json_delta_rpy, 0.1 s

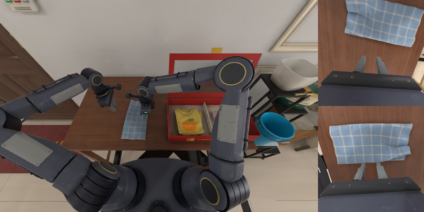R 411 80 60, 0 12 -99, 100 0 0, 32. L 446 264 80, 0 -12 -99, -100 -5 1, 32. Base. Head 0 54. Camera 46 2 649, 58 0 -81, 0 -100 0

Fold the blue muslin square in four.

{"right": {"position": {"x": 0.1, "y": 0.3, "z": -5.4}}, "left": {"position": {"x": -5.9, "y": -11.6, "z": -4.9}, "rotation": {"roll": 0.0, "pitch": 0.1, "yaw": -0.6}}}
